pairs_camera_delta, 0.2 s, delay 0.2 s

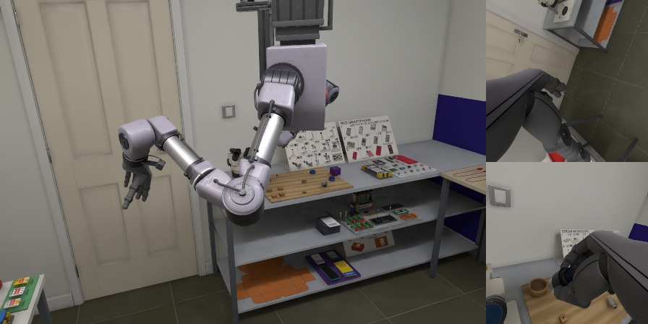R 128 -97 1892, -22 62 76, 47 -61 64, 28, tips 16 24 124, 22 67 125, 5 69 125, -12 43 56, -28 40 51. L -314 111 1026, -34 93 13, -8 11 -99, 96, tips 15 12 123, 26 -106 124, 5 -106 125, -16 -106 122, -40 -102 103. Base. Camera 1639, -5 -94 -33

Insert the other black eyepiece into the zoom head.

R: position x=-15 y=+14 z=-67 rotation rx=+4.4 ry=+0.9 rz=-6.4 grip=-15 thumb thumb_x=+3 thumb_y=+28 thumb_z=-9 index index_x=-1 index_y=-14 index_z=-4 middle middle_x=+0 middle_y=-14 middle_z=-6 ring ring_x=+0 ring_y=+0 ring_z=+0 little little_x=+0 little_y=+0 little_z=+1 | L: position x=+0 y=+0 z=-1 grip=-1 thumb thumb_x=+0 thumb_y=+0 thumb_z=+0 index index_x=+0 index_y=-1 index_z=+0 middle middle_x=+0 middle_y=+0 middle_z=+0 ring ring_x=+0 ring_y=+0 ring_z=+0 little little_x=+0 little_y=+0 little_z=+0 | base forward=+0 left=+0 turn_left=+0.0
